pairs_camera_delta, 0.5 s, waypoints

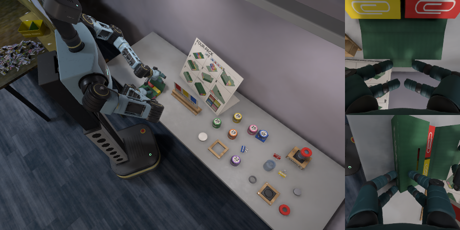R -161 -124 1461, 45 8 89, 58 -78 -23, 20, tips 19 -18 131, 19 18 131, -19 18 131, -19 -18 131. L -76 -269 1491, 52 -1 85, -68 -61 40, 31, tips 19 23 109, 19 -24 109, -19 -12 104, -19 11 104. Base. Camera 1233, -8 -48 -87

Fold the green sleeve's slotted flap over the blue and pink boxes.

R: position x=+1 y=+1 z=+2 rotation rx=-0.4 ry=-0.1 rz=+0.2 grip=-1 thumb thumb_x=+0 thumb_y=+0 thumb_z=+0 index index_x=+0 index_y=-1 index_z=+0 middle middle_x=+0 middle_y=-1 middle_z=+0 ring ring_x=+0 ring_y=+0 ring_z=+0 | L: position x=+0 y=+0 z=+0 rotation rx=+0.0 ry=-0.1 rz=+0.1 grip=+78 thumb thumb_x=+0 thumb_y=+40 thumb_z=+22 index index_x=+0 index_y=-38 index_z=+23 middle middle_x=+0 middle_y=-50 middle_z=+28 ring ring_x=+0 ring_y=+52 ring_z=+28 | base forward=+0 left=+0 turn_left=+0.0
